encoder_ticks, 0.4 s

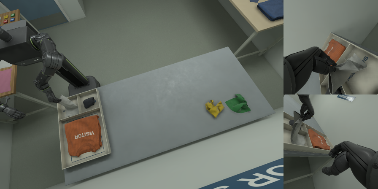R joints 73 70 -96 116 71 -15 5, 501 -180 201, 25 27 -93, 63 68 37, 41, tips 13 12 105, 18 65 105, 4 66 106, -10 66 102, -24 67 92. L joints 108 24 -133 126 40 -77 109, 465 109 183, 12 25 -96, -99 8 -10, 0, tips 12 -32 105, 21 -38 104, 2 -39 106, -10 -38 102, -23 -40 92. Torso joints 800. Base. Camera 1002 782 1187, -36 3 -93, 27 96 -7
2883,2846,959,3366,2854,1882,2101,41,13,12,105,18,65,105,4,66,106,-10,66,102,-24,67,92,3272,2319,538,3483,2498,1175,3293,0,12,-32,105,21,-38,104,2,-39,106,-10,-38,102,-23,-40,92,800,0,0,2048

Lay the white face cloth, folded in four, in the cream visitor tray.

2883,2846,959,3365,2854,1882,2101,41,13,12,104,18,65,105,4,66,105,-10,66,102,-24,67,92,3217,2290,515,3498,2463,1137,3357,0,15,-53,97,16,-29,100,4,-33,103,-10,-39,102,-23,-40,92,801,0,0,2048
